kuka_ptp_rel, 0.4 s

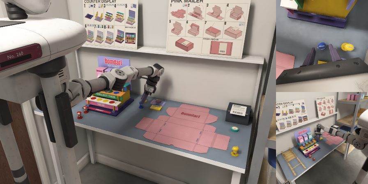R joints 2 86 119 16 82 95 48, 907 -26 55, -18 39 -90, 90 43 0, 45. Torso joints 677. Base. Camera -312 -653 737, 80 43 -41, 46 -89 -4

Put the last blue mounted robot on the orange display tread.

PTP_REL {A1 -2.41, A2 -1.33, A3 -2.90, A4 3.55, A5 3.50, A6 -1.41, A7 -1.88}
SET_torso({t1 1.2})
